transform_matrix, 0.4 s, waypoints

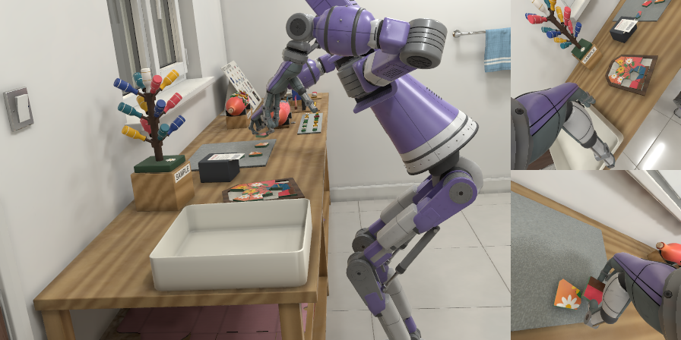R 558 -432 42, -9 3 -100, 94 -33 -9, 25, tips 17 19 107, 16 74 108, 6 44 64, -10 41 57. L 231 412 285, -27 18 -94, -94 16 30, 96, tips 15 12 123, 21 -106 124, 4 -106 125, -12 -107 122. Base. Camera -87 1833 560, 28 -92 -27, -96 -26 -11
right matrix: 0.335 0.938 -0.088 0.558 0.942 -0.334 0.028 -0.432 -0.003 -0.093 -0.996 0.042; gripper: 0.025; thumb: 0.017 0.019 0.107; index: 0.016 0.074 0.108; middle: 0.006 0.044 0.064; ring: -0.010 0.041 0.057
left matrix: -0.211 -0.939 -0.271 0.231 -0.969 0.165 0.184 0.412 -0.128 0.302 -0.945 0.285; gripper: 0.096; thumb: 0.015 0.012 0.123; index: 0.021 -0.106 0.124; middle: 0.004 -0.106 0.125; ring: -0.012 -0.107 0.122
base: 0.000 0.000 0.000

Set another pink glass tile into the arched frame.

right matrix: -0.364 0.927 -0.088 0.557 0.931 0.362 -0.037 -0.323 -0.002 -0.096 -0.995 0.074; gripper: 0.010; thumb: 0.016 0.030 0.104; index: 0.018 0.064 0.105; middle: 0.006 0.045 0.064; ring: -0.010 0.042 0.056
left matrix: -0.207 -0.941 -0.266 0.231 -0.969 0.161 0.186 0.413 -0.132 0.296 -0.946 0.285
